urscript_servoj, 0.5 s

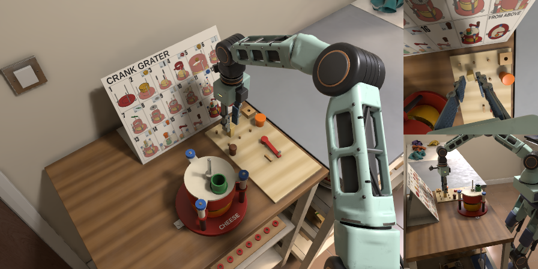R joints 42 55 39 74 -36 63 -6, 599 -203 78, 0 0 -100, 13 -99 0, 32. Torso joints 396. Base. Camera 48 268 889, 54 -35 -77, -59 -81 -5
servoj([0.7322, 0.9661, 0.6883, 1.2994, -0.6295, 1.0960, -0.1017])
rq_move(197)
set_torso([0.396])
set_base([0.000, 0.000, 0.0000])

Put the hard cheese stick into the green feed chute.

servoj([0.7305, 0.9730, 0.6836, 1.3030, -0.6330, 1.0855, -0.1031])
rq_move(224)
